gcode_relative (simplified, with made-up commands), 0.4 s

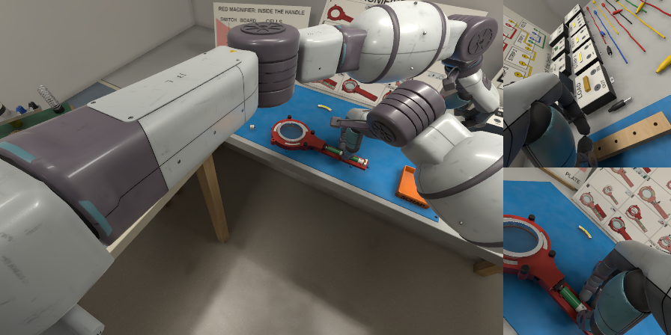R 689 -4 26, 0 -1 -100, 97 25 -1, 12, tips 21 44 152, 30 77 155, 6 75 154. L 890 -235 52, 17 3 -99, -11 99 1, 0, tips 24 -43 133, 28 -69 136, 9 -55 82. Base. Camera 204 33 502, 53 27 -80, 46 -89 0

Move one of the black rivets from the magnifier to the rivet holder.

T1 G91 G1 X0.0 Y0.0 Z0.0 A0.0 B0.0 C0.0 S8.5
T2 G91 G1 X0.0 Y-2.5 Z-5.5 A0.0 B-0.3 C0.0 S0.0
